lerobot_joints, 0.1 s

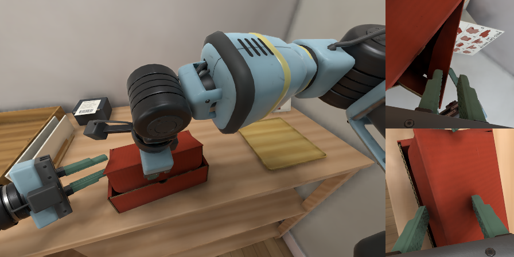R joints 141 18 -94 114 86 -74 1, 462 23 974, 35 21 -91, 92 9 37, 60. L joints 101 72 -80 136 -124 11 -43, 467 122 984, 50 -84 -20, 43 5 90, 22. Torso joints 347. Base. Head -14 39. Camera 217 -21 1259, 75 -19 -63, -25 -97 0
{"right_j1.pos": 140.6, "right_j2.pos": 18.5, "right_j3.pos": -94.2, "right_j4.pos": 113.9, "right_j5.pos": 85.5, "right_j6.pos": -74.3, "right_j7.pos": 0.6, "right_grip.pos": 54, "left_j1.pos": 101.4, "left_j2.pos": 71.9, "left_j3.pos": -79.6, "left_j4.pos": 135.9, "left_j5.pos": -123.8, "left_j6.pos": 10.6, "left_j7.pos": -43.0, "left_grip.pos": 20, "t1.pos": 347.2, "forward.pos": 0.0, "left.pos": 0.0, "turn_left.pos": 0.0, "pan.pos": -14.4, "tilt.pos": 39.1}

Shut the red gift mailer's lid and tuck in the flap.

{"right_j1.pos": 138.6, "right_j2.pos": 17.9, "right_j3.pos": -92.0, "right_j4.pos": 107.5, "right_j5.pos": 95.6, "right_j6.pos": -77.0, "right_j7.pos": -6.1, "right_grip.pos": 60, "left_j1.pos": 104.3, "left_j2.pos": 78.5, "left_j3.pos": -80.3, "left_j4.pos": 139.6, "left_j5.pos": -118.0, "left_j6.pos": 12.7, "left_j7.pos": -44.4, "left_grip.pos": 0, "t1.pos": 347.2, "forward.pos": 0.0, "left.pos": 0.0, "turn_left.pos": 0.0, "pan.pos": -14.4, "tilt.pos": 39.1}
